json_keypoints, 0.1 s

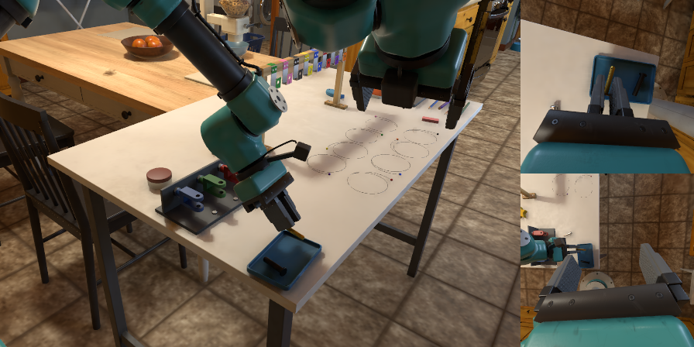R 554 -251 337, 60 10 -79, 17 -98 1, 94. L 580 -74 59, 8 -66 -74, -100 -9 -2, 12. Camera 68 -409 511, 68 53 -51, 63 -78 4
{"right": {"points": [481.9, -262.4, 432.3, 544.2, -194.8, 336.4, 563.9, -307.0, 337.9]}, "left": {"points": [571.3, 5.3, 148.0, 564.6, -75.9, 58.5, 596.1, -73.0, 59.0]}}

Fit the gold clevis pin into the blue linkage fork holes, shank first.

{"right": {"points": [481.9, -262.2, 432.4, 544.2, -194.7, 336.5, 564.0, -307.0, 338.0]}, "left": {"points": [578.4, 14.0, 185.0, 568.8, -55.9, 87.4, 588.7, -56.5, 87.9]}}
